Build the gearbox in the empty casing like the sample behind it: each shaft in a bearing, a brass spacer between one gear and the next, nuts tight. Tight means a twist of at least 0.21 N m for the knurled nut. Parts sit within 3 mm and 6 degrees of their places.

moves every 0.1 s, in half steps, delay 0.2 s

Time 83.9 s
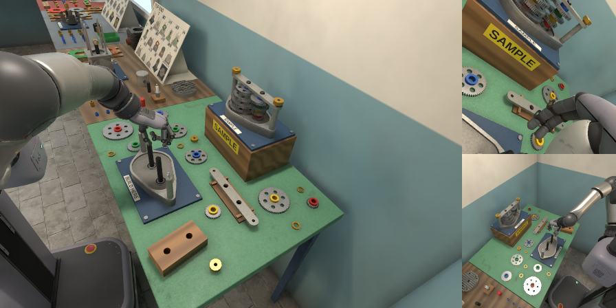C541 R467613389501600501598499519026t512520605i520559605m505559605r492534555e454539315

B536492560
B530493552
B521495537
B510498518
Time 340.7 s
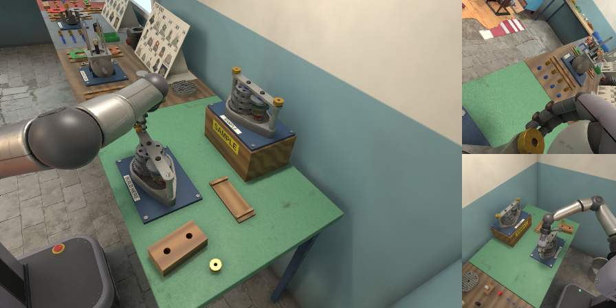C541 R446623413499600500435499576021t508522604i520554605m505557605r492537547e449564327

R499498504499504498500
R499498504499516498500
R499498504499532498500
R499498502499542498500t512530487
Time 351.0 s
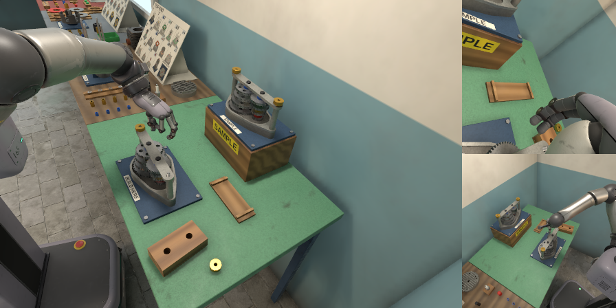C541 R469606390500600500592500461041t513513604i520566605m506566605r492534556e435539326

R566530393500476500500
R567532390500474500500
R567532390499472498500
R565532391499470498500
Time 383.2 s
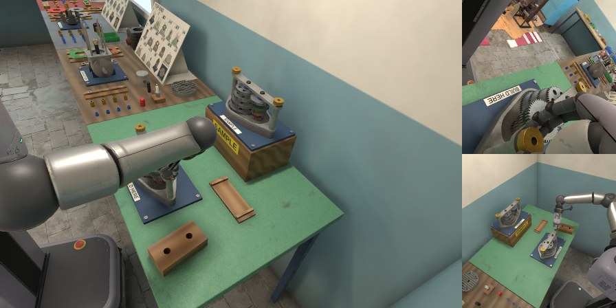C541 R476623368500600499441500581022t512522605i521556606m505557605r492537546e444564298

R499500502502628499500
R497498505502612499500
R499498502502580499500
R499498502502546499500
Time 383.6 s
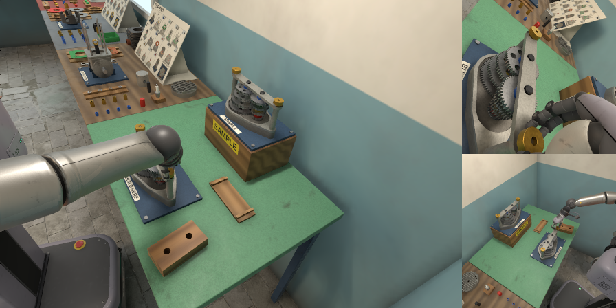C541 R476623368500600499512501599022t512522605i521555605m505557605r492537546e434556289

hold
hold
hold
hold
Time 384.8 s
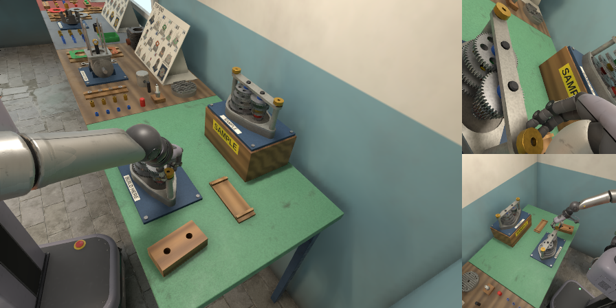C541 R476623368500600500532500595029t511518605i521559606m505561605r492537546e431550290

Rr500498506
Rr500499504
Rr500500503
hold
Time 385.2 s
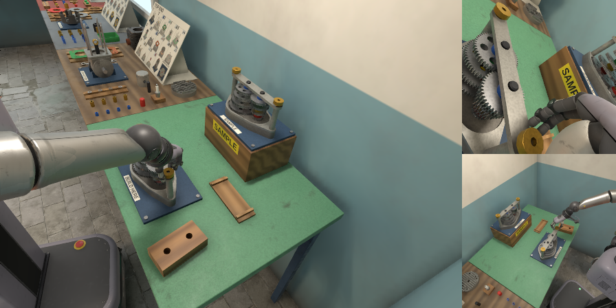C541 R476623369500600500532500595036t512515605i520563606m505564606r492534553e431550290

Rm501500500r500500501
hold
R499500502500486500500
R499500502500462500500
R500500500500432500500
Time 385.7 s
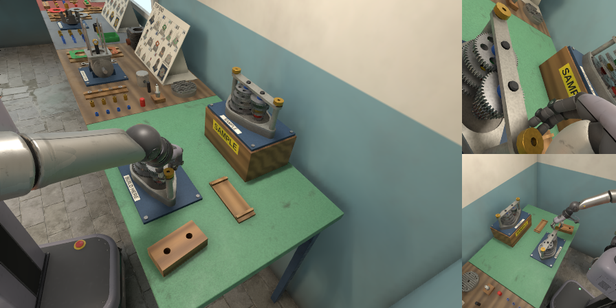C541 R475623369500600500530500595035t512515605i520563606m506564606r492534555e431550290

R502498499500402500500
R500498500500382500500
R499498502500372500500
R499498502502370501500
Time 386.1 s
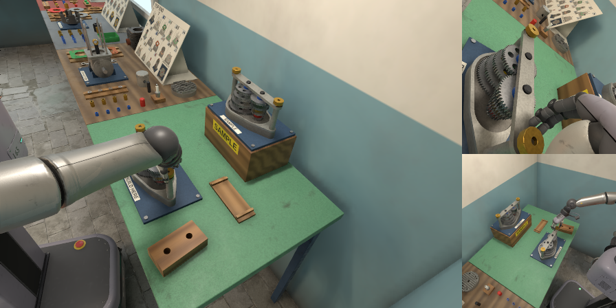C541 R476623368500600499482501598035t512515605i520563606m506564606r492534555e438562290

R499498502502368501500
R499498502501368502500
R497498503500368500500
R496500501500370500500
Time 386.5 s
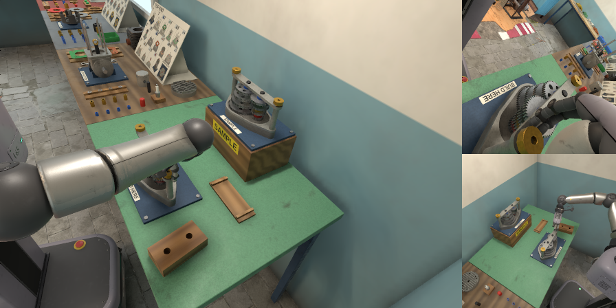C541 R476623368500600501419500559035t512515605i520563606m506564606r492534555e448566304

R498500501500370500500
R498498501498370501500
R498498501498370499500
R499498502499368498500e493466567
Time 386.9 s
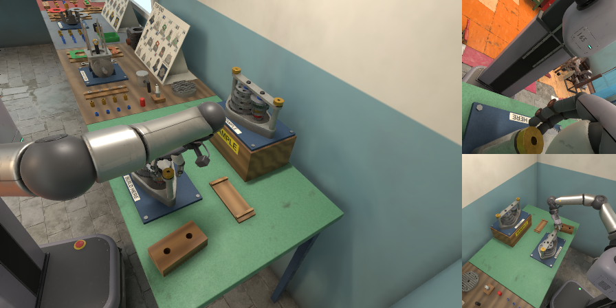C541 R476623368499600501401499486035t512515605i520563606m506564606r492534555e452568319

R499498502499368498500e478436565
R499496502498368499500e463418559
R498496501498370499500e457416544
R498498499498370501500e460430520
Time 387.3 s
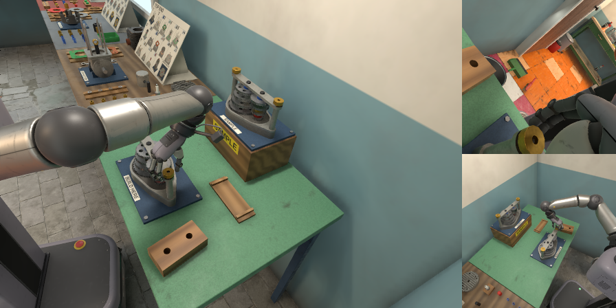C541 R476623369500600500438500421035t512515605i520563606m506564606r492534555e450560330

R498498499498370501500
R498498501500378500500
R499496502500394500500
R497496503500424500500
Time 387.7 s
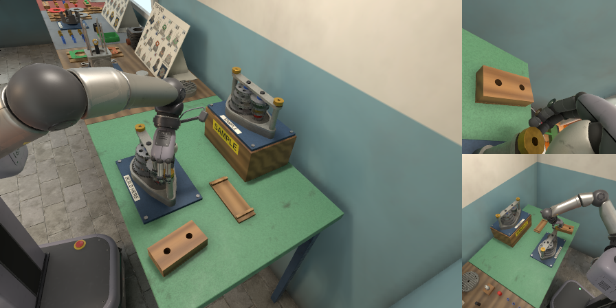C541 R476623368500600500509500400035t512515605i520563606m506564606r492534555e444549331

R496498501500458500500
hold
R501500502500496500500
hold
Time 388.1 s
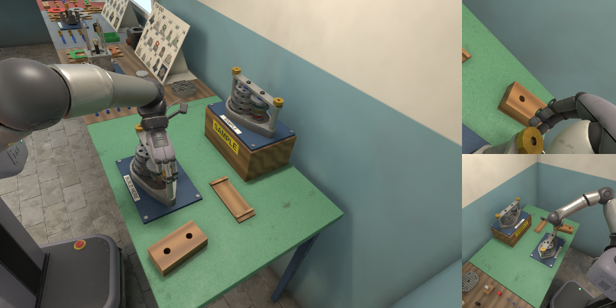C541 R476623369500600500541500409035t512515605i520563606m506564606r492534555e442547327

hold
R498498501t500505500i500495500m500495500
Ri500494500m500494500
Rt500505500i500494500
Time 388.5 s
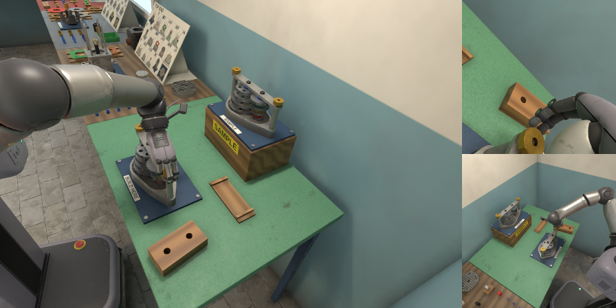C541 R476623369500600500542500409034t512516605i520562606m506563606r492534555e443547327

Rt500505500i500494500m500494500
Rt500501500i500498500m500499500
Rt501512497i499494498m499494497r500500499
Rt502523492i498489496m499489495r500500497
Rt503531487i498485494m499485493
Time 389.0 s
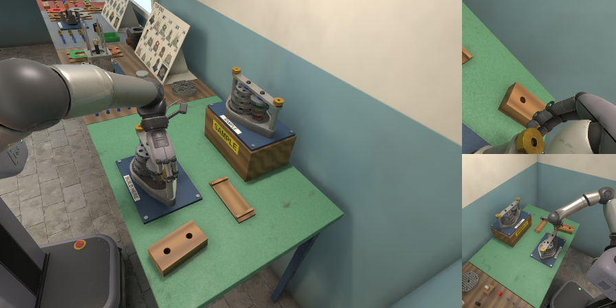C541 R476623368500600500542500409025t513520605i520557606m506558606r492534555e442547327

Rt503529488i498485495
Rt502529488i498484495m500484494r500500498
R496498501500504500500t502525491i498486496m500486495r500500498
R496498499500524500500t501520493i498489497m500488496r500500498
R498498501500552500500r500500498
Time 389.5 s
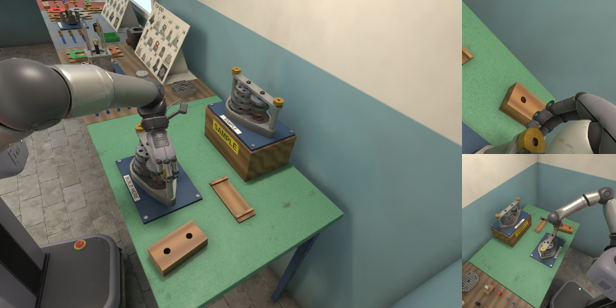C541 R476623369500600500542500409021t513522604i520556605m506557605r492534552e443547327

R498498501500584500500r500500498
R498498501500606500500t502522492i498488496r500500498
R496498501500618500500t502523492r500501498
R496498501500624500500t503526490i498486495m499486494
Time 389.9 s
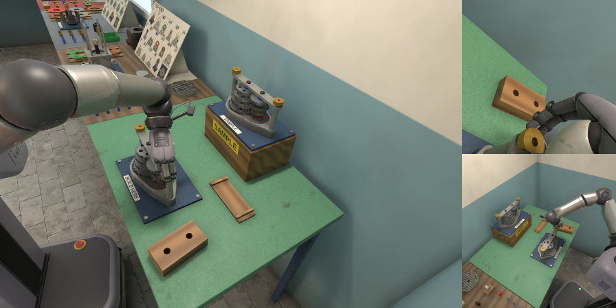C541 R476623369500600500510500401022t512522604i520556605m506557605r492534549e444550331

R496498501500626500500t503528489i498485495m499484494
R496498501500626500500t503529488m498484493r500501499
R496498501500626500500
R496498501500626500500
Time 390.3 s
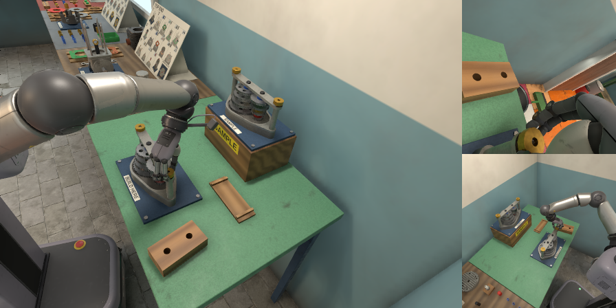C541 R476623368500600500442500419022t512522604i521555605m506557605r492535548e448555333

R497498503500626500500e510518443
R495498504500622500500t503526490i497487495m501486494r500501499e513532417
R495498506500610500500t503527489i497486495m501485494e511542405
R497498505501592502500t502529488i497485495e505546407
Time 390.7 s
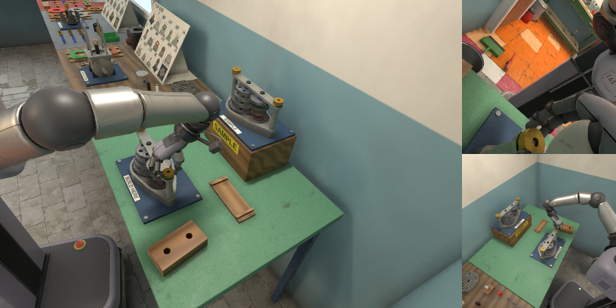C541 R476623368500600500402500479021t513522604i521555605m504557605r492536547e449559324

R497498505500574500500e500538423
R499498502500560500500e496530437
R497498505500552500500
R499498504500548500500e491514455
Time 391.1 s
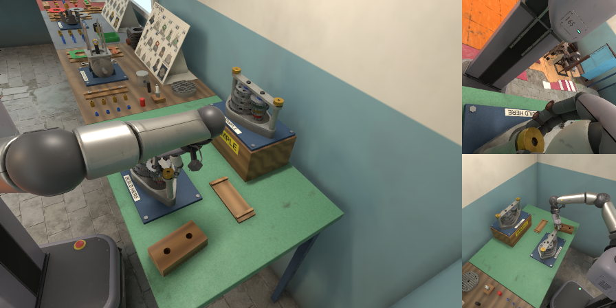C541 R476623368499600500405499531021t513522604i520555605m506557605r492537546e450565311

R499498504500546500500
R499498504499544498500
R499498504501532498500
hold
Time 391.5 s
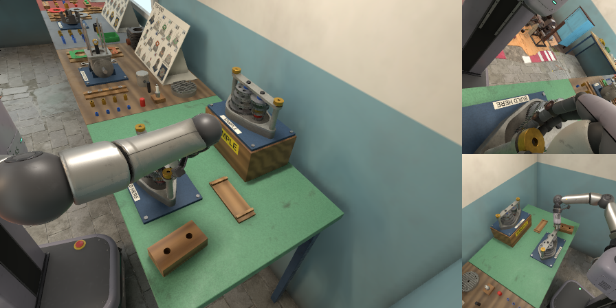C541 R475623368499600500418499557021t511522604i521555605m506557605r492537546e448567303

Rt506529488m498484493
hold
hold
R500498506499514498500
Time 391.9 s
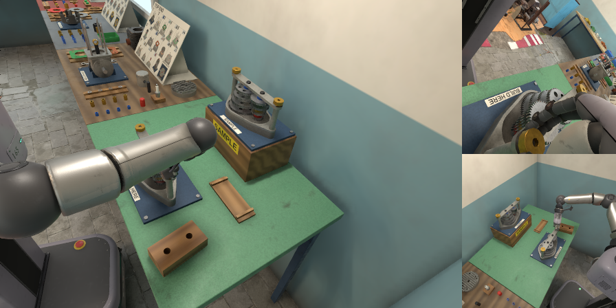C541 R475623368499600501424499565021t510522604i521554605m505557605r492537546e447567301

R500498506499530498500t507530488
R500498506499542498500
R499498504499546498500
R501498504499548498500
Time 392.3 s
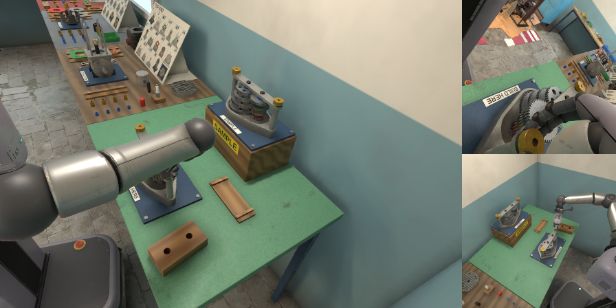C541 R475623368499600500431499573021t511522604i520554605m505557605r492537546e446566299

R499498504500546500500
R499498504500532500500
Rt510530488
R501498504499506498500
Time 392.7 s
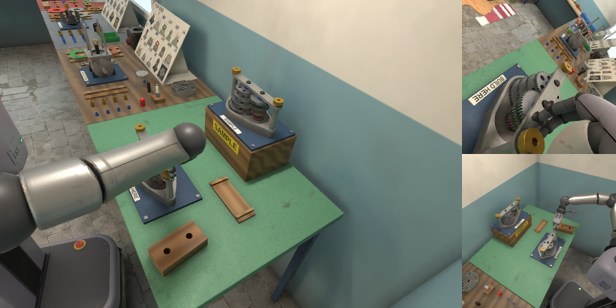C541 R475623368499600500453499588020t508522604i521554605m504556605r492537546e443565294

hold
Rt512530488
hold
R499498504499508498500
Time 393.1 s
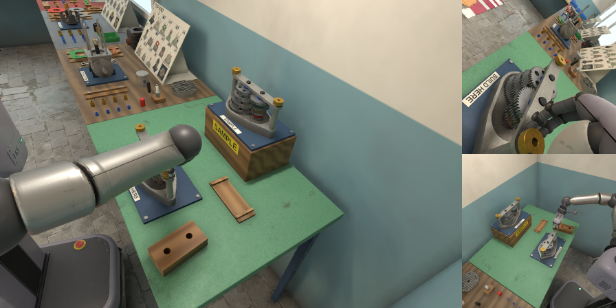C541 R475623368499600501457499590020t508522604i521554605m504556605r492537546e442565293

R499498504499524498500
R499498504499536498500t512530487i496485494
R499498504499544498500
R501498504499548498500
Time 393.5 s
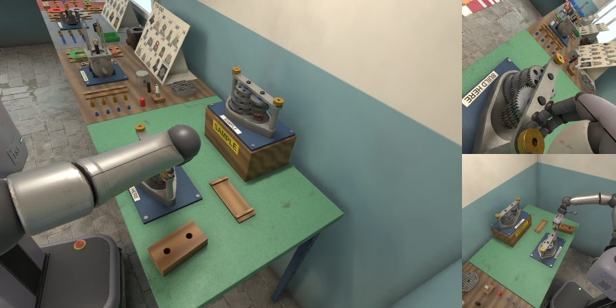C541 R475623368499600500464499593020t509522604i521554605m504556605r492537546e441564291

R501498504499548498500
R501498504499540498500t514531487i498486495
R503498503499526498500
hold
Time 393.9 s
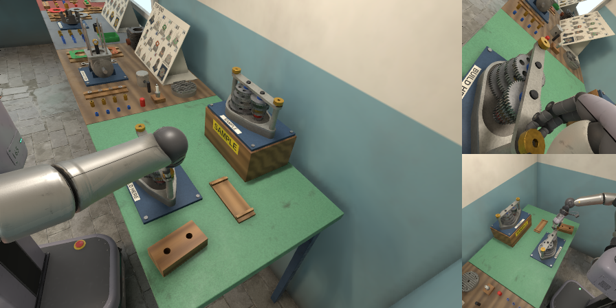C541 R475623368499600501489499599021t508521604i520554605m504556605r492537546e437562288

hold
R501498502
Rt516531487i496485495
Rt512524492i497489496m500489496
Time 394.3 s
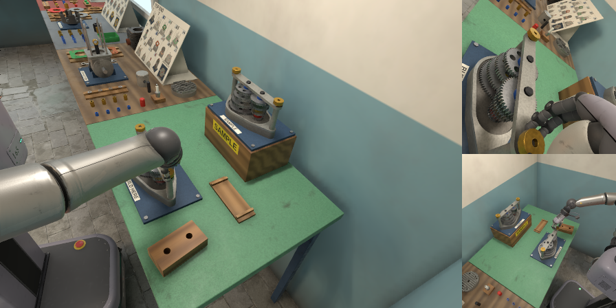C541 R475623368499600501497499600021t508521604i521553605m504556605r492537546e437561288

Rt505509499i499496499m500496499
Rt494499500i501502500m500501500
Rt493497500i501503500m500502500
Rt494497499i500504500m500503500
Rt497496499i500505500m500504500
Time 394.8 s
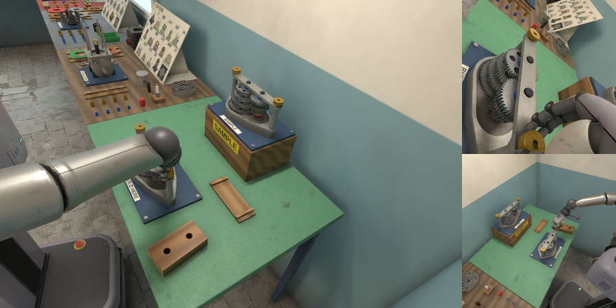C541 R475623369499600501498499600023t513520605i521554605m504558605r492537546e436561287

Rt500492499i500511500m500508500r500499504
Rt502494500i499509500m501506500
Rt503497500r500499504
Rr500499505
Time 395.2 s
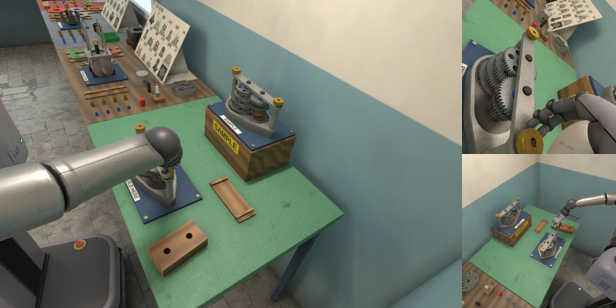C541 R475623369499600501498499600036t509514604i521562605m504563605r492536548e436561288

hold
Rt501501501r500499504
hold
hold
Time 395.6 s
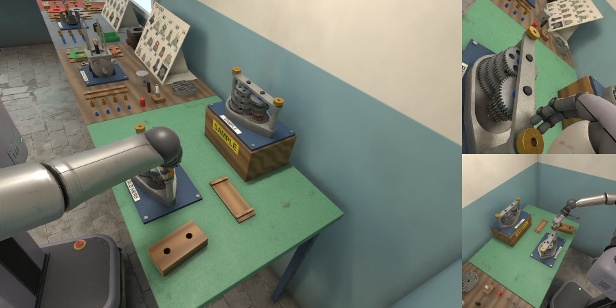C541 R475623369500600500498500600041t512512604i520566605m505566605r492535553e436561288

R499480502499494498500t501500500
R499458502499488498500
R498430501500478500500
R496414499500470500500
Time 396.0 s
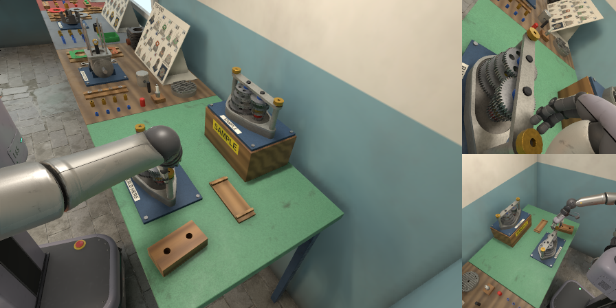C541 R475621369500600500495500600040t513513605i520566605m505566605r492534555e436561288

R490404495500462500500
R481404491500458500500
R468408483500454500500
R455416474500454500500
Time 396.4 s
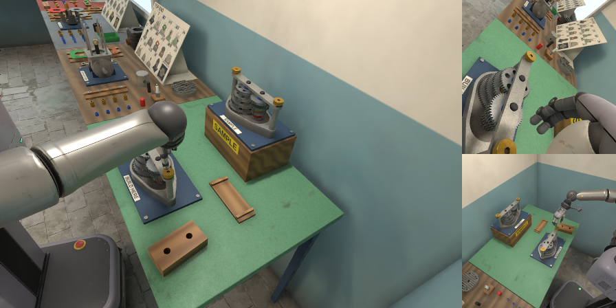C541 R474606368500600500475500597040t513513605i520566605m505566605r492534555e436558289

R441426463500454500500
R430436456500458500500
R435450459498466501500
R447464468498476501500
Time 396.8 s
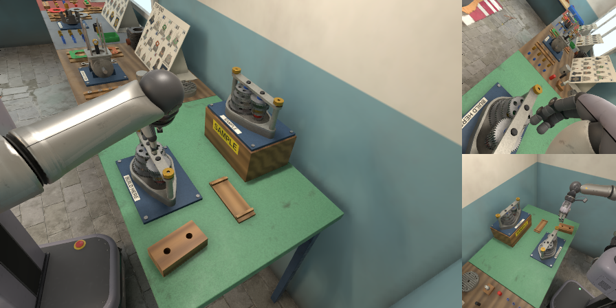C541 R466593362501600501451499587040t513513605i520566605m505566605r492534555e433557287

R468480483
hold
hold
hold
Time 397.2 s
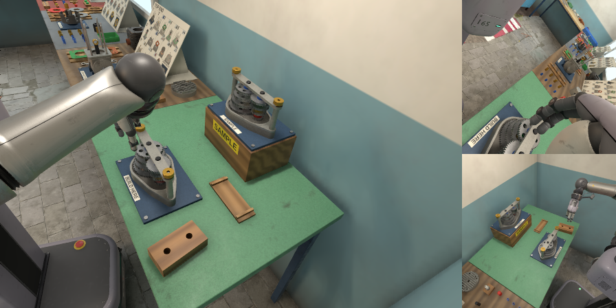C541 R459588358501600500442500581040t513513605i520566605m505566605r492534555e430557283

hold
hold
hold
hold
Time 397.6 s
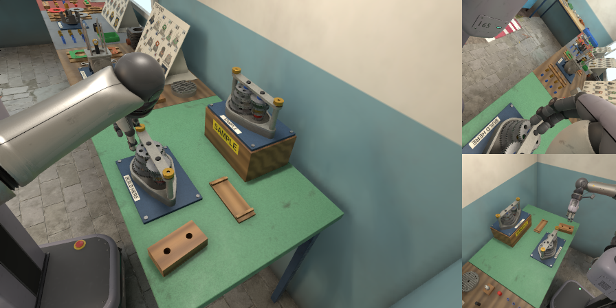C541 R459588358500600500442500581040t513513605i520566605m505566605r492534555e430557283

hold
hold
hold
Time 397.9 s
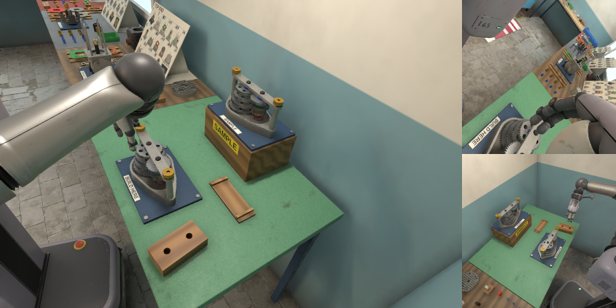C541 R459588358500600500442500581040t513513605i520566605m505566605r492534555e430557284

R498498501
done
